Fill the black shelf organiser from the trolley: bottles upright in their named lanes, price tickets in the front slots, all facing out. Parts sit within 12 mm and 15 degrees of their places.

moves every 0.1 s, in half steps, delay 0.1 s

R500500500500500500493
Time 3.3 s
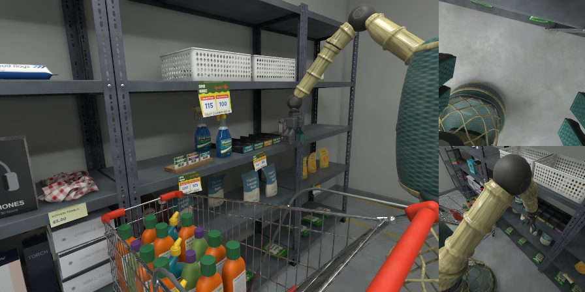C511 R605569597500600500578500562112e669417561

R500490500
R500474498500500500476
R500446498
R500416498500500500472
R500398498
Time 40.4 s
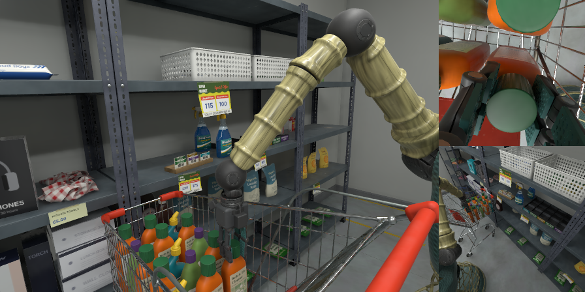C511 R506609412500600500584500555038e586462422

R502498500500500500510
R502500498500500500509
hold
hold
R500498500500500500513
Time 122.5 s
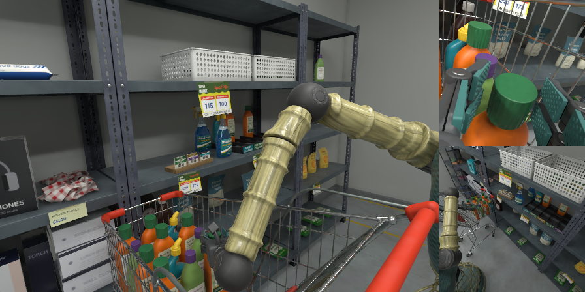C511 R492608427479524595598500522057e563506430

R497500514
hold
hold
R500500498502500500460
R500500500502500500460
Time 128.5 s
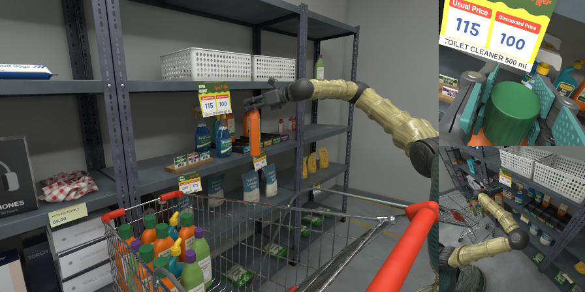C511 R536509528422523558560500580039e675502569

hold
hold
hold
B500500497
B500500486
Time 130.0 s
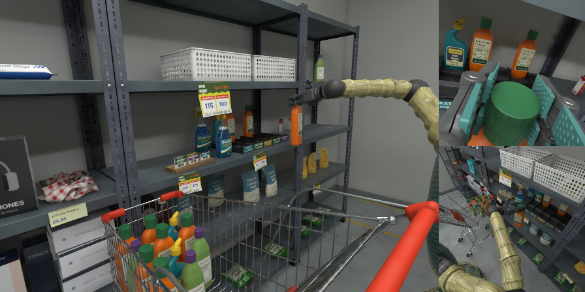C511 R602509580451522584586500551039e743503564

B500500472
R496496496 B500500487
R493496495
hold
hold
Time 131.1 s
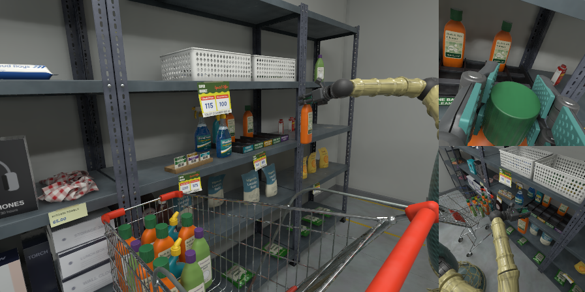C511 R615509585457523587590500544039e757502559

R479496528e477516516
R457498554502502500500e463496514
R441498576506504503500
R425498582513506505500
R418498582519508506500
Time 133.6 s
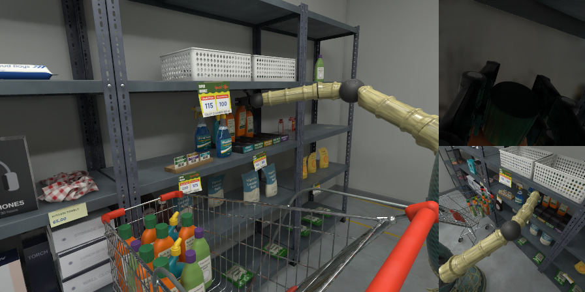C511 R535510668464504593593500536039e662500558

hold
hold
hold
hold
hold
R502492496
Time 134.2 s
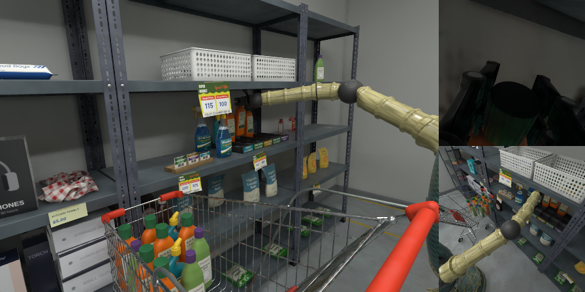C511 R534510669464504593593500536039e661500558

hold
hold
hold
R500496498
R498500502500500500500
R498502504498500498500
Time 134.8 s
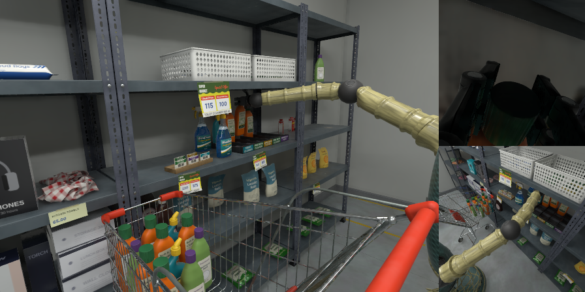C511 R534509669464504593593500536039e661500558

R496502504498500498500
R498502504498500498500
R498502502496500500500
R498502504496500500500
R498500504498500498500
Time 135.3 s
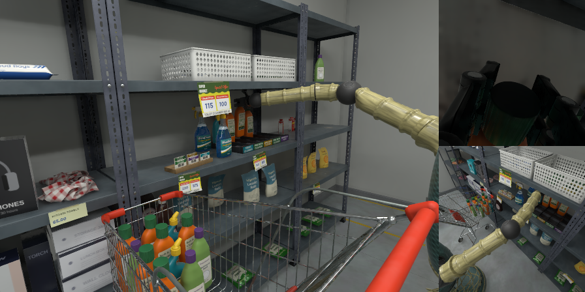C511 R534512671464508593593501536039e659502558

R498502504498500498500
R496502504496500498500
R496502504496500498500
R498502504498500498500
R498504504498500498500
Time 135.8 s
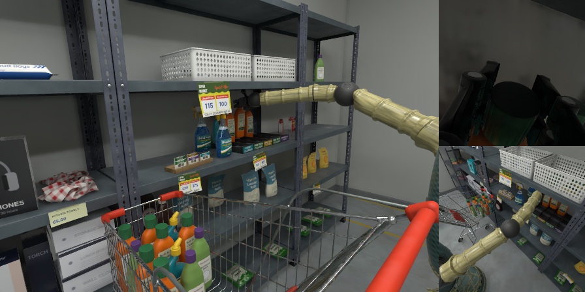C511 R533514673464512593593500536039e656503557

R498502504496500498500
R498502502
R498502502498500500500
R498504504496500498500
R496504504
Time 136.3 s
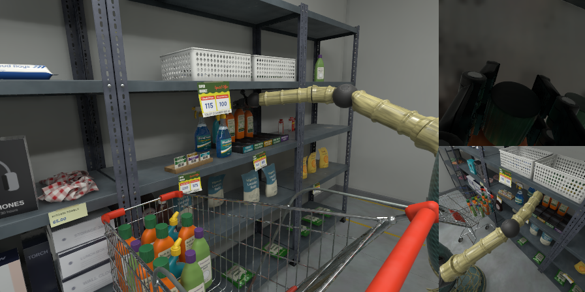C511 R532516675465516592593500536039e654505557

R496504502498500498500
R498502502496500498500
R500502504
R500502504498500500500
R498504502498500498500
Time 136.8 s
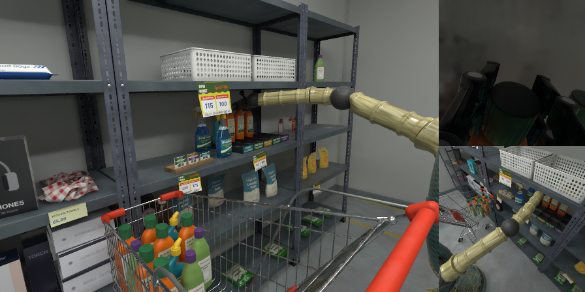C511 R531519677465519592593500536039e651508557

R498506502496500498500
R498506500
R498504500498500500500
R500502502498500498500
R500500500
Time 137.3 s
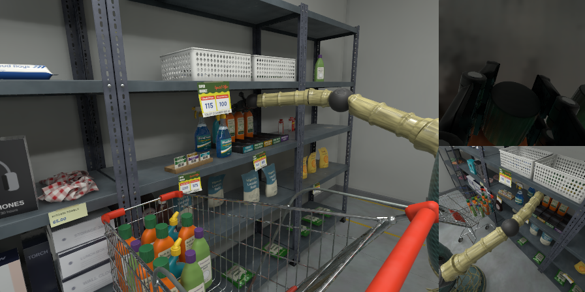C511 R531521679465522591593500536039e649510557

hold
hold
R500496498500500500500
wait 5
R502498496500500500518
hold
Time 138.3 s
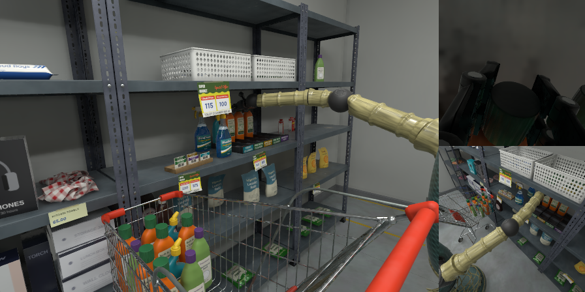C511 R531521679465522591593500536039e649510556

hold
hold
R501500494502500500500
R508500479504500502500
R518496458506500501500
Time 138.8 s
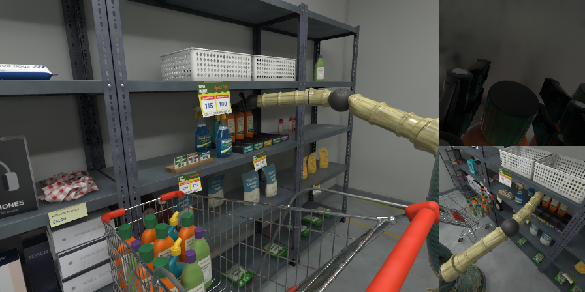C511 R531522678465522591593500536057e650510557

R532494435508500503500
R546494419510500503500e594446515
R568498415508500503500e610452519
R580500416504500502500e618458517
R586498413502500500500e616466513
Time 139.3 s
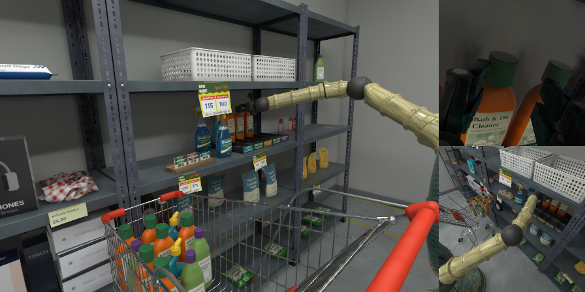C511 R542521660464513592593500536057e672496560

R588498411
R588498413
R588498413
R586500413
R586500413e597502501
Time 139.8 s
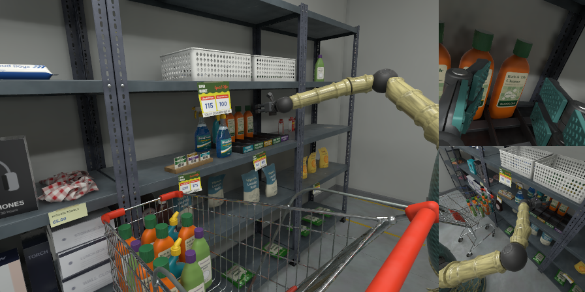C511 R569521634464512592593500537057e703489562

R586500413498502500500e592508499
R588496415496510500500e576502495
R588488413492524497500e545482484
R586482413489538495500e516464476
R586480411487544495500
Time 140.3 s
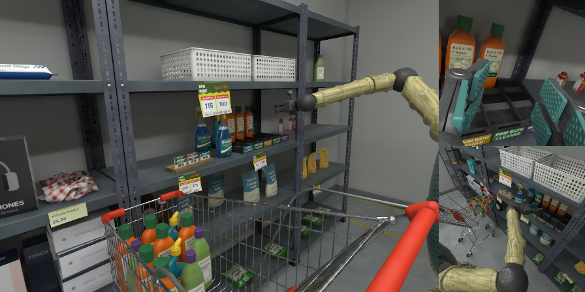C511 R593519610474516595597501526057e725489561

R588482413488540497500
R584490417490528499500e520478482
R573494427494518499500e529492489
R551498447496512498500e521496492
R529500467e512496495
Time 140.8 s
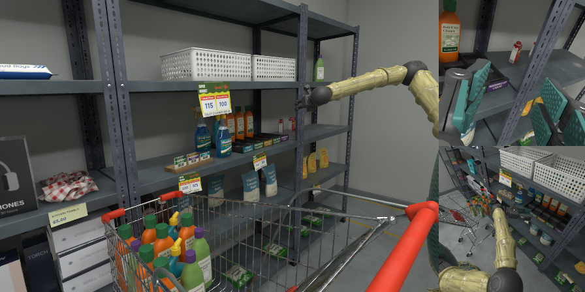C511 R615516588499523597600501501057e731482555

R513500487e504496498
Re498498500
R500500500
hold
hold
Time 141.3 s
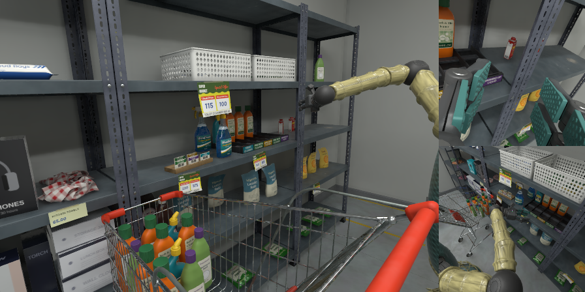C511 R618516586501524597600500499057e733481555

hold
hold
R498502500
hold
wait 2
B500500505
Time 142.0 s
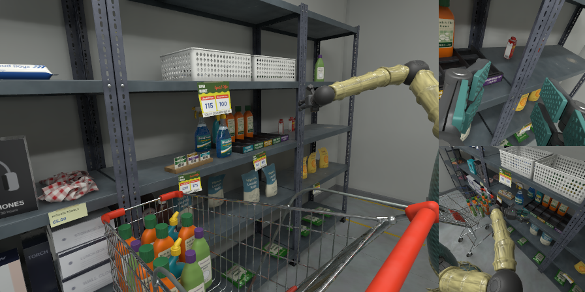C511 R618517586501524597600500499057e733481555

B500500515
B500500529
R496500496 B500500542
R494500497 B500500553
R496498496 B500500562
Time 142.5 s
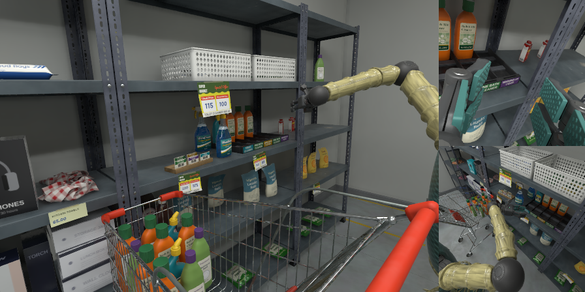C511 R602517579493524597600500507057e719481558

R498498496 B500500568
B500500572
B500500572
B500500570
B500500565
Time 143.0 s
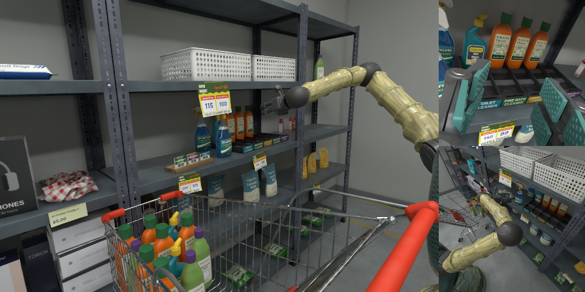C511 R561517552471524593595500530057e675481558

B500500557
B500500547
B500500536
R502500502 B500500523
B500500509
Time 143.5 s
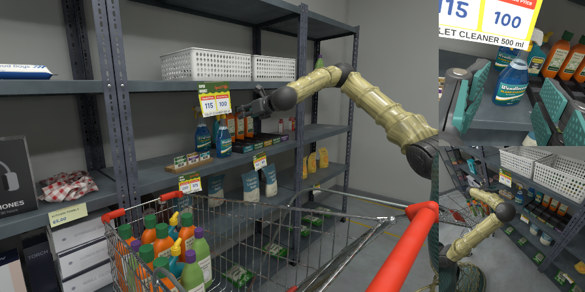C511 R528517517451524584586500551057e642481551

R504498504500500500500
hold
hold
hold
R494504482500502500500
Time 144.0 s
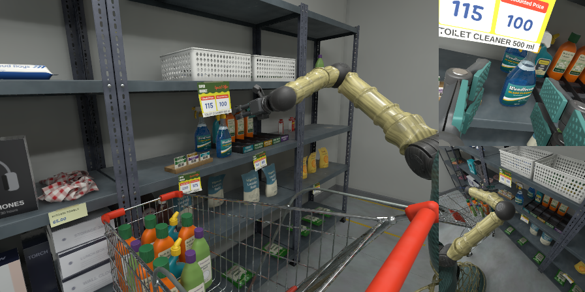C511 R527517515449524583585500552057e640481550

R484512463
R469522433500504500500
R459528410498508500500e406464423
R454534394498508498500e393470410
R451538390498508498497e390476402
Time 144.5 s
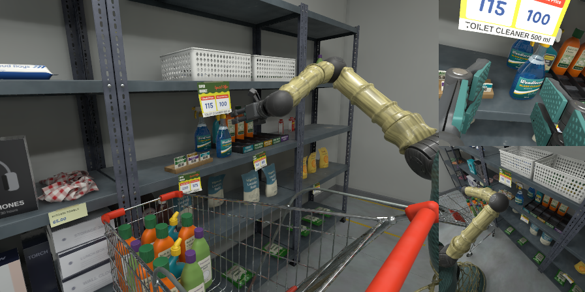C511 R522520505452524584587500550057e626474539

R451538390498508500500e394486398
R451538388498508500500e400496397
R451538386498506498500e403504395
R451536388498506498500e410512396
R451538390500506500500e413520394
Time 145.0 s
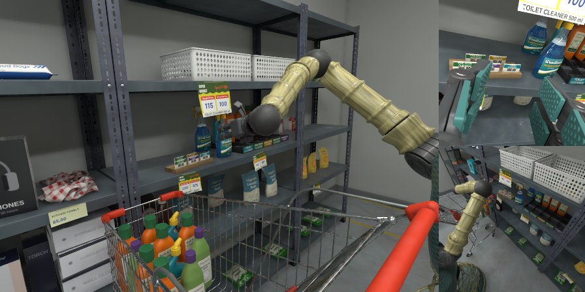C511 R507532471460527588591500542054e597471510

R451538390500506500497e419526393
R451538390498508500500e427530392
R451538390498508500500e433536392
R451538390498506500500e439538389
R452538394498506498500
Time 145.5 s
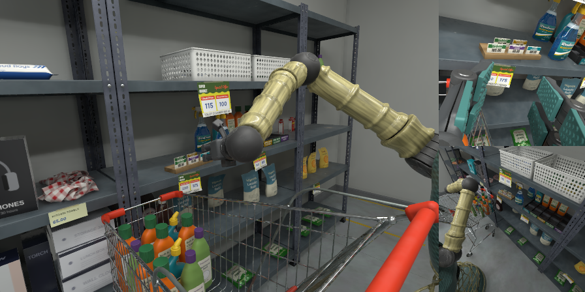C511 R493543440467528590594500534051e575479479

R454542394498506500500
R456548396498506500500e464542377
R461562405498506500500e481530363
R466576417498504500500e498518352
R478594438e507518361
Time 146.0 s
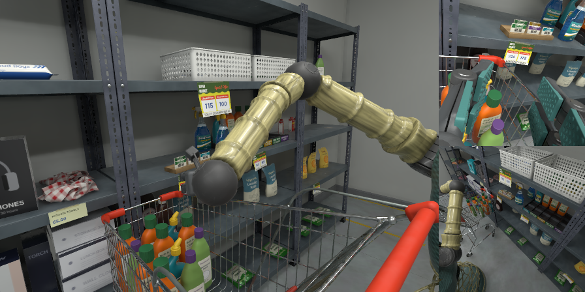C511 R481557412475530592596500526051e564490444

R488608459500500502500e498538400
R496618478e481560446
R499624488498498500500e473570472
R501614490e474570480
R505600489e478564484
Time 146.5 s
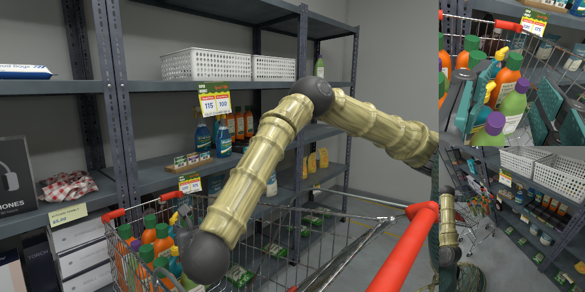C511 R478584401476530592597500525051e560504420

R503574494e485548489
R502550498e489534493
R502522500
R502506500
hold
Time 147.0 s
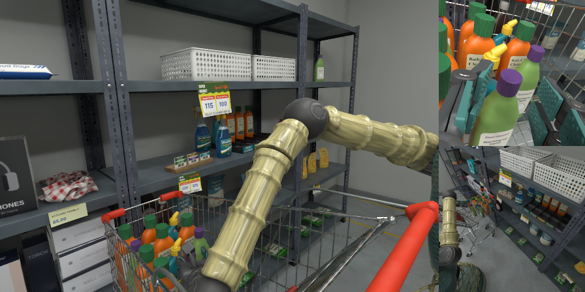C511 R478606399476531592597500526051e557516417

hold
R497504512504500502500
R492510525510500503500
R488516537514500503500
R486516544517500504500e492524503
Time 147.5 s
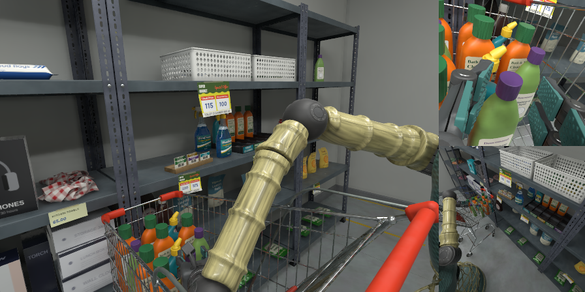C511 R477607401475527593597500526051e556517417

R488512545515500505500
R490508539510500503500
R491502531508500501500
R494500525506500501500
R497500514
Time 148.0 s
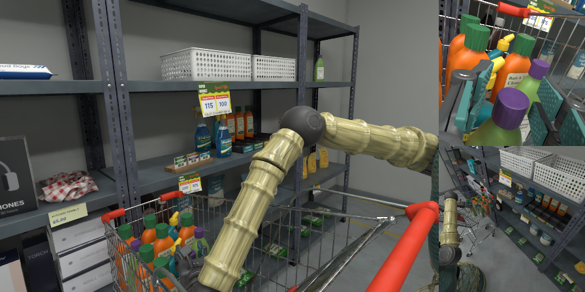C511 R474610412475516595597500525051e555521418

R499500506
hold
R500500500500500500460
R500500500500500500460
R500498500500500500460
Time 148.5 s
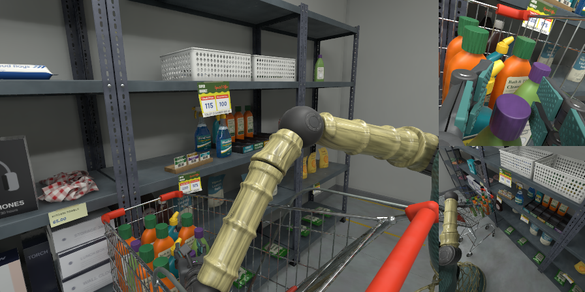C511 R473610415475514596597500526050e555521418

R502498500500500500471
hold
hold
R500498498
hold
hold
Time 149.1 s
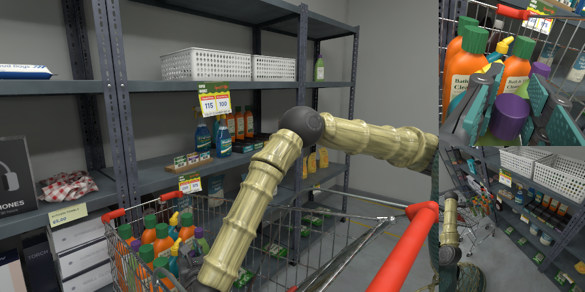C511 R473610415475514596597500525029e555521418

hold
R500482498
R500464498e505476510
R502438500e509458513
R502416502e515442513
R500392502e523426514
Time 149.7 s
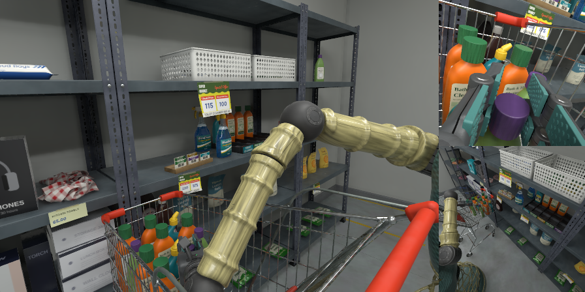C511 R474603414475514596597500526029e556516419

R500380500e527422513
R500374500e531422511
R502376500e533426511
R502374500e537428508
R500374500e549422483
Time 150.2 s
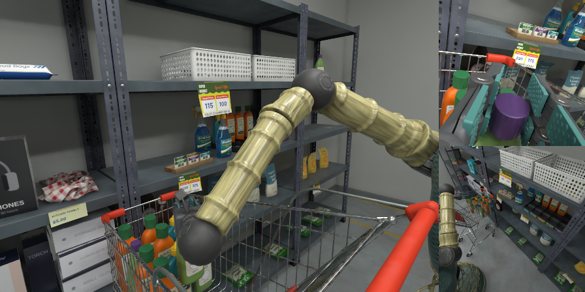C511 R473572414474514596597500526029e564495423

R500372498e552426477
R502372496e546436494
R502376500e541444506
R503376508e539446510
R514382521500498500500e544440522
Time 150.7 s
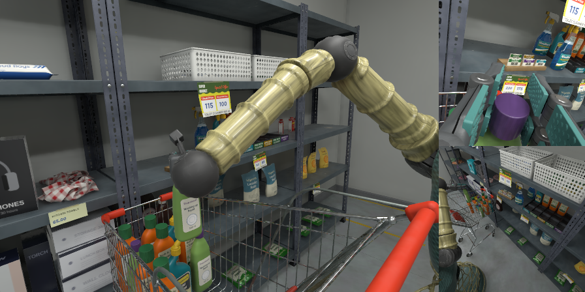C511 R474540414475514596597500526029e576476422

R526394540500496500500e545434552
R545424568500494500500e548432578
R557458593500494500500e557430589
R562482602502492500500e559436591
R564490602500492500500e561444593
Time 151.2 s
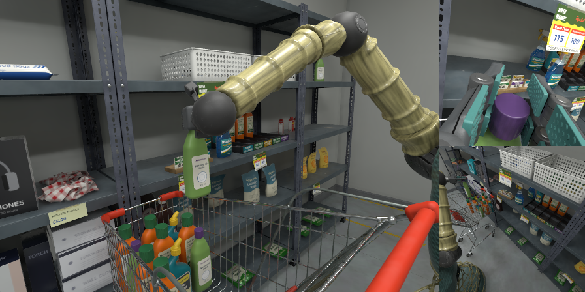C511 R483514429470514594595500530029e590458438

R566496602498494500500e563452592
R566496604498494500500e565458592
R567496606500492500500e567462592
R566496604500492498500e571468592
R566496604500494498500e573476593
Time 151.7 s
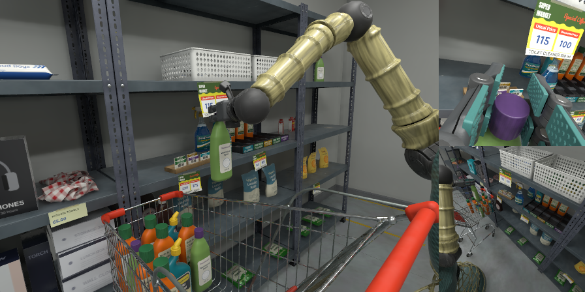C511 R499513455463513592593500538029e609445464

R564496602498494500500e577482593
R564494602500492500500e581486593
R566494602500492500500e585490594
R566496602500492500500e589498594
R564496598500494500500e591506590
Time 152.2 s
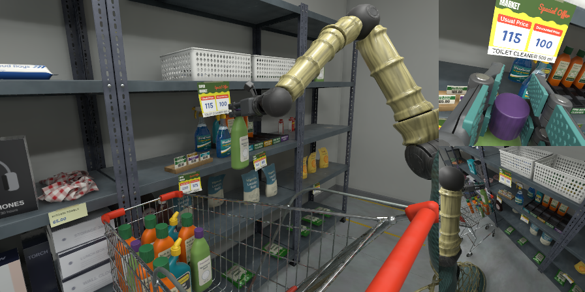C511 R518512487454513588589500546029e631440490

R547496572500496498500e571508568
R530496545500496500500e545518566
R521496534500498500500e526546598
R522498536500498500500e518572625
R524500542500498500500e516586629
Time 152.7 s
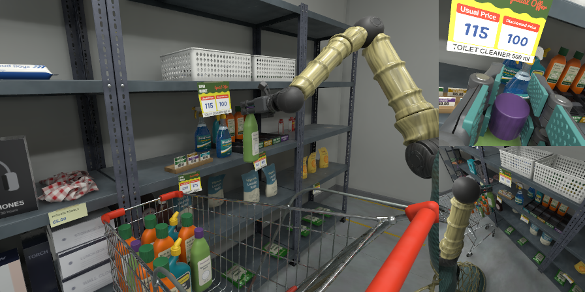C511 R530511506450514585586500551029e648446514

R524498540500496500500e518594625
R526496536e520604619
R526496538500498500500e518610607
R526498542500496500500e522616598
R526498542502496502500e523616588
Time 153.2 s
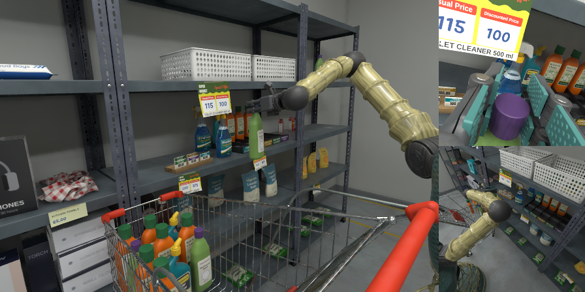C511 R537511517447515584584500554029e653473548

R528498541502496502500e524622580
R528496543502496500500e525632574
R531498547500496500500e526638566
R531498549500496500500e527636554
R535496553e529638545
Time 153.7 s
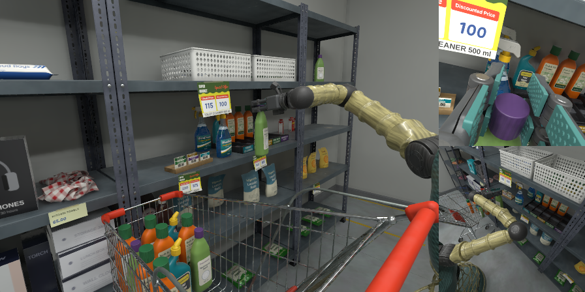C511 R545511530443514581582500557029e661509570

R537496555500496500500e530646537
R538498557500494502500e531648527
R535498553502496502500
R528496541502498500500
R518494522
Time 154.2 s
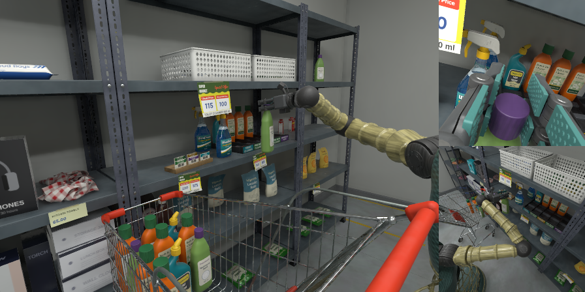C511 R555511546440514579579500561029e669548579

hold
R501494492
hold
hold
hold
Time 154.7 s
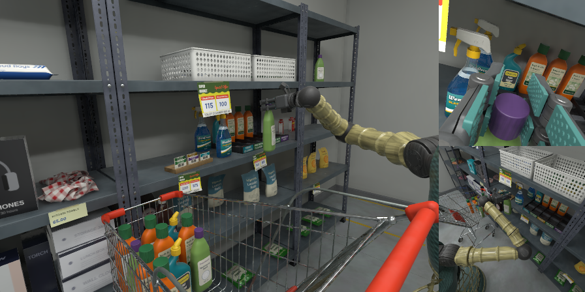C511 R557511550440514579579500561029e670553579

hold
R498498498
hold
R500500502500498500500
hold
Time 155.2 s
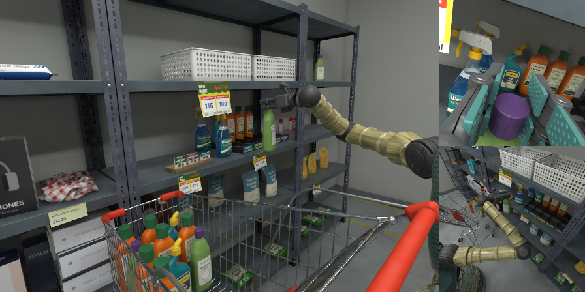C511 R557511549440514579579500561029e670553579

hold
hold
R502496496
B500500493
B500500480
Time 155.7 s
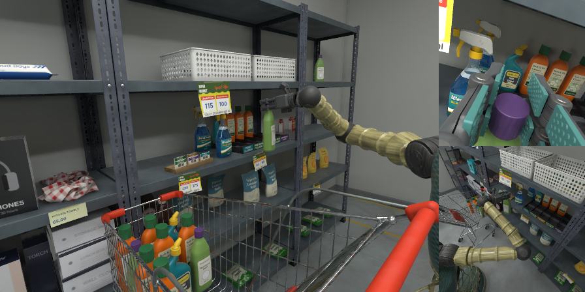C511 R557511549439514578579499562029e670555579

R504496502500500500500 B500500466
B500500454
B500500444
R504496498 B500500436
B500500431
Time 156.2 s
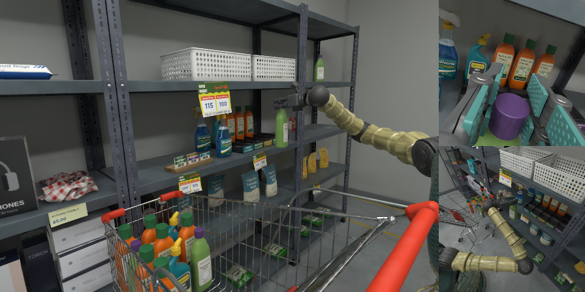C511 R580511567451514586587500550028e697555581

R504496498 B500500428
B500500427
R502496496500502500500 B500500429
B500500434
R497496494 B500500441
